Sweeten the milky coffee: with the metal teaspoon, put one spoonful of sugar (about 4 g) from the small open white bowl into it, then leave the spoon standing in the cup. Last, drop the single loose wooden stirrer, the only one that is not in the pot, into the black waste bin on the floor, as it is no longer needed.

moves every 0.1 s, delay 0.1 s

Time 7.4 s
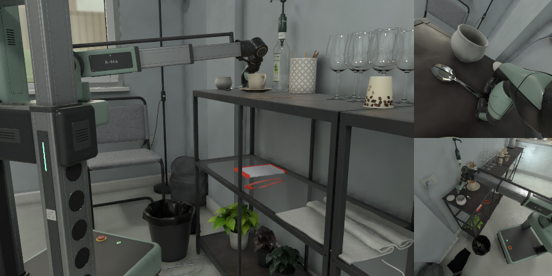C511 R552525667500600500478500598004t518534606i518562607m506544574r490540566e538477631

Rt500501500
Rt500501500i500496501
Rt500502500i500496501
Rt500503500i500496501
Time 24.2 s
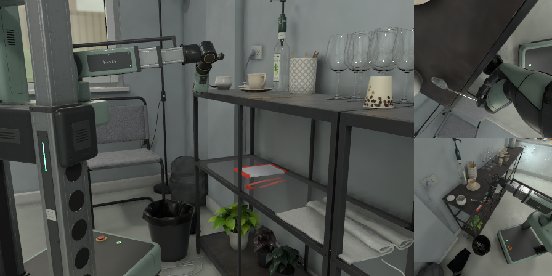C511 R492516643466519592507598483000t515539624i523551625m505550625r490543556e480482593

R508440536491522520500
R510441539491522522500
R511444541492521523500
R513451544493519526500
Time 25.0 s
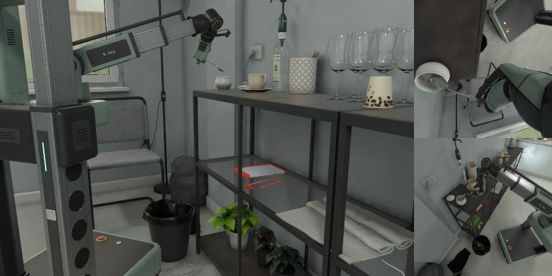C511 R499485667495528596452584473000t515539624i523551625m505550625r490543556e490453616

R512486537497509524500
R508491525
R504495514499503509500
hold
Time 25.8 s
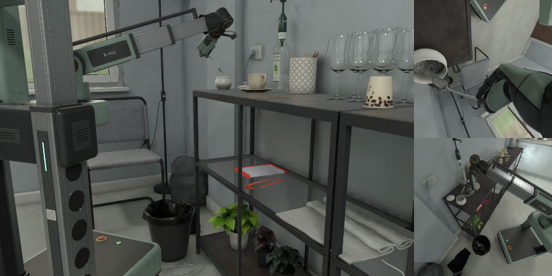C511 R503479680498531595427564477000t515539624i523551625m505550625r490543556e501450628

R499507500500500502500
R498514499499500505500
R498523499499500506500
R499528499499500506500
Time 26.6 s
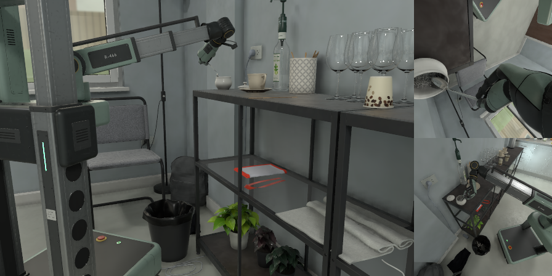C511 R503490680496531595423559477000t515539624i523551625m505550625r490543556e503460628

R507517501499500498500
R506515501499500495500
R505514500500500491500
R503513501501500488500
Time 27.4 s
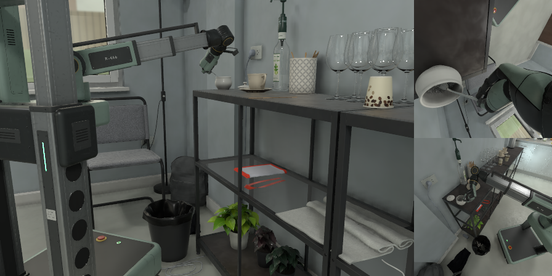C511 R507499680500531595432570477000t515539624i523551625m505550625r490543556e501467628

R497507500501500482500
R496506500501500482500
R494506500501500482500t499515494
R493506500500500483500
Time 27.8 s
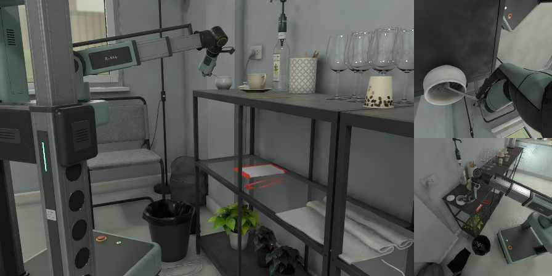C511 R506502680506529596446582479000t515539624i523551625m505550625r490543556e493468627

R492505500501500483500
R491505500501500483500
R491505499501500482500
R490505500501500482500
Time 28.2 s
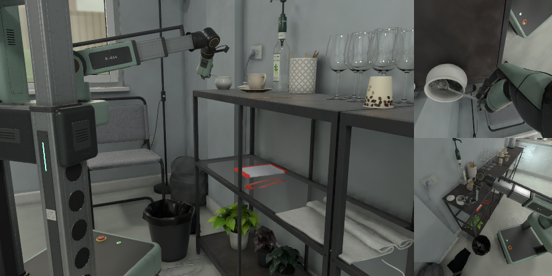C511 R504504680511526596462590480000t515539624i523551625m505550625r490543556e485469626

R490506500501500482500
R490506500501501483500
R491507499501501483500
R492507499501501483500
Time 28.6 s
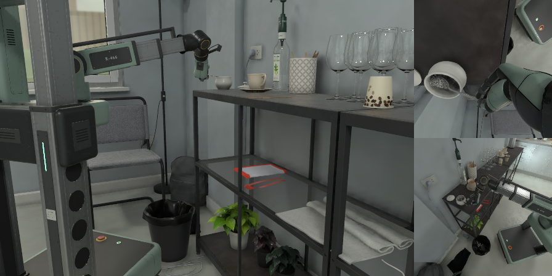C511 R502505680515522596480596481000t515539624i523551625m505550625r490543556e475471624

R494507500501500482500
R496507500501500482500
R497505500501500482500
R498504500501500483500
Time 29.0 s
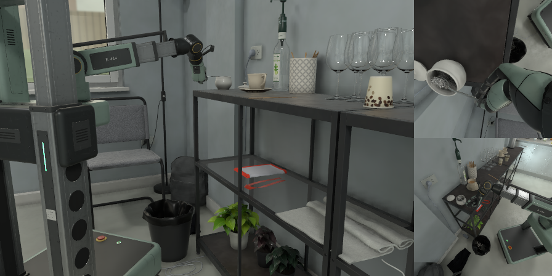C511 R500507680519518596498598482000t515539624i523551625m505550625r490543556e466475623

R498503500501500484500
R499501500501500486500
R499500500
hold
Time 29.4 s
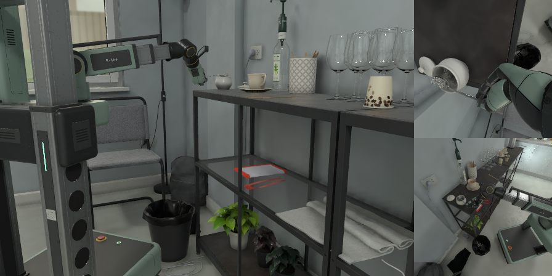C511 R499509680522513597515598484000t515539624i523551625m505550625r490543556e460479622

R500500501500501498500
R500500501
hold
hold
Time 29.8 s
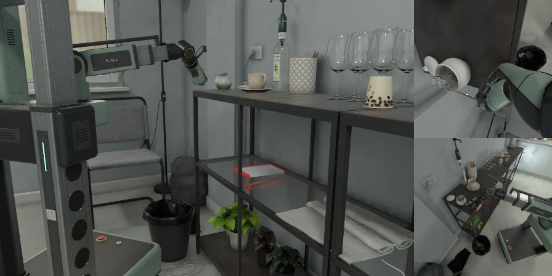C511 R499508680523512597519597484000t515539624i523551625m505550625r490543556e459480622

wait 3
R501500500
hold
hold
R502499498
R504498494500501500500
R509495487500503499500
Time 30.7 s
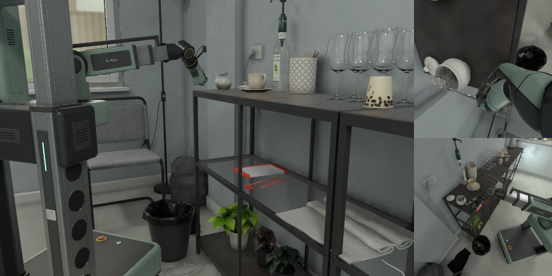C511 R500509679523512597519597484000t515539624i523551625m505550625r490543556e459480622

R513491480500505499500
R519488472500506498500
R522486467500507498500
R525486463500508498500
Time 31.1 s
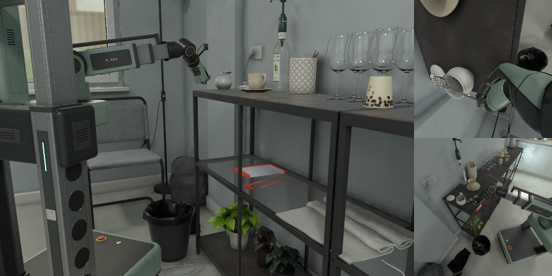C511 R504506673528511595520597483000t515539624i523551625m505550625r490543556e460479618

R526487462500509499500
R527490460500510499500
R527493460500510500500
R528497460500510500500
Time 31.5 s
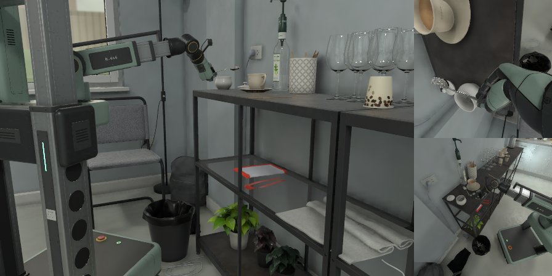C511 R512502661537511592519596481000t515539624i523551625m505550625r490543556e463476610

R528499460500510500500
R528501460500510500500
R528502460500509500500
R527503462500509500500
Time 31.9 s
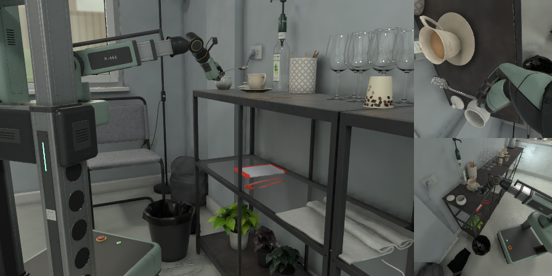C511 R521502648546511588517596479000t515539624i523551625m505550625r490543556e467475603

R525503465500508500500
R520503473500507500500
R514502481
R508501489499503499500
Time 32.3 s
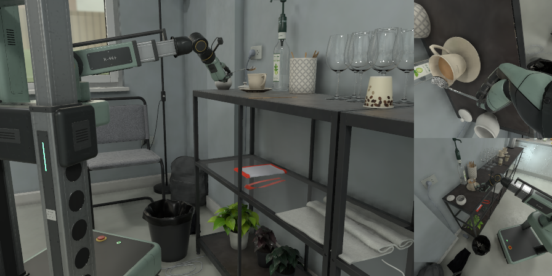C511 R529503638552511584515596478000t515539624i523551625m505550625r490543556e471476596

hold
hold
hold
hold
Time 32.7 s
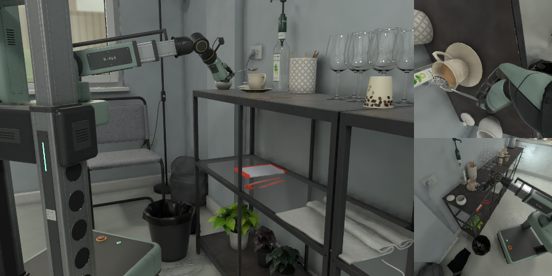C511 R530503636554511583515596477000t515539624i523551625m505550625r490543556e472476594

R501497502501500504500
R501494503502500508500t498515494
R502489504504500514500
R503486504505500518500
R503484505506500520500
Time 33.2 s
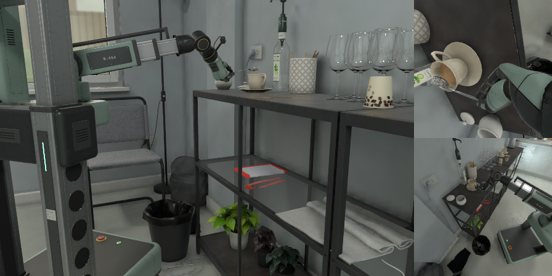C511 R531502636554513583509597479000t514539624i523551625m505550625r490543556e474474594

R504483505506500521500
R504483504506500522500
R505483503506500522500
R506483501506499522500
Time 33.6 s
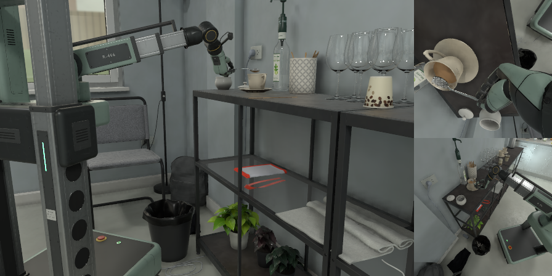C511 R531498637550519584487598485000t514539624i523551625m505550625r490543556e483466594

R507485500506499522500
R509486499506499522500
R510486498506500522500
R511486498506500522500
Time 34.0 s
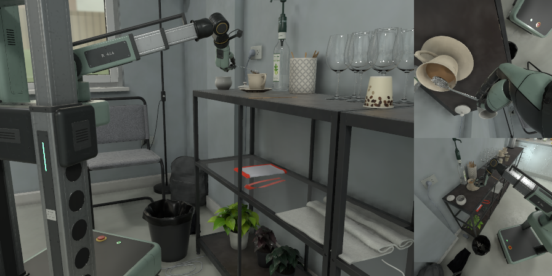C511 R533493637545525586464593491000t514539624i523551625m505550625r490543556e494460593

R511487498506500522500
R513489497506500522500
R515491497506500521500
R516496496505499519500
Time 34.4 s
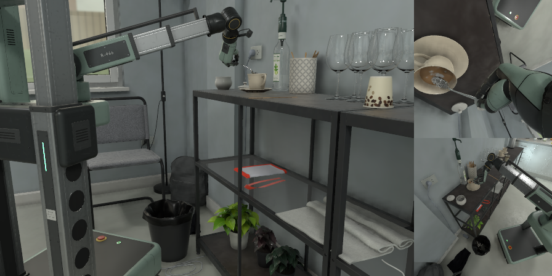C511 R536489637539530587444583497000t514539624i523551625m505550625r490543556e506456590

R516502496504499516500
R514510497503500512500
R512517498503500509500
R510521498502500506500
